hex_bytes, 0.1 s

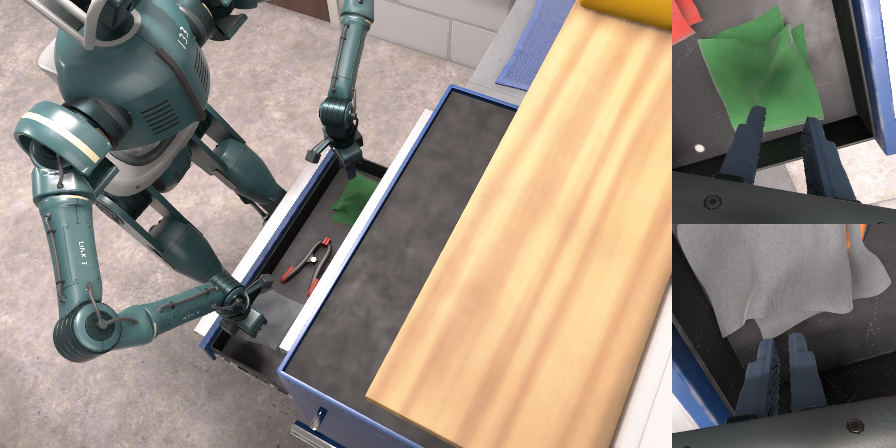R -354 1352 525, 1 100 -1, 81 -1 -58, 10. L -121 1276 896, 1 100 0, -47 1 88, 29. Base. Camera 1417, -10 86 50, 99 12 0

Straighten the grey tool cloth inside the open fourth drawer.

80A7E687B7F17FC7EAFFF800800800800800800BC9800800800
